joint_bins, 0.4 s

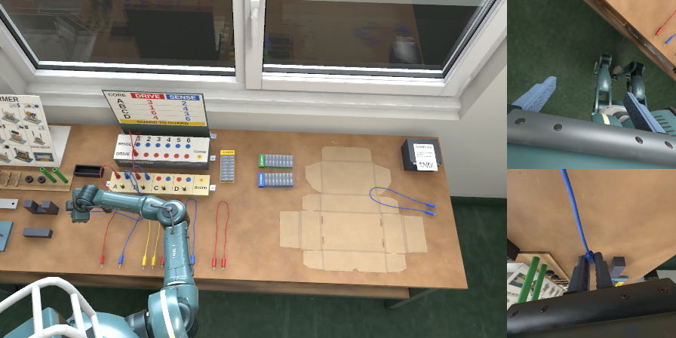R joints 80 14 -93 71 -91 49 -26, 576 60 819, 23 51 -83, -97 20 -15, 13. L joints 18 127 25 129 -34 96 -135, 226 271 1116, 0 0 -100, 0 -100 0, 110. Torso joints 314. Base. Camera -117 -360 2196, 42 -16 -89, -34 -94 1

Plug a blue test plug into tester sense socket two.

168 131 120 131 127 181 75 0 128 128 128 128 128 128 128 255 129 128 128 128
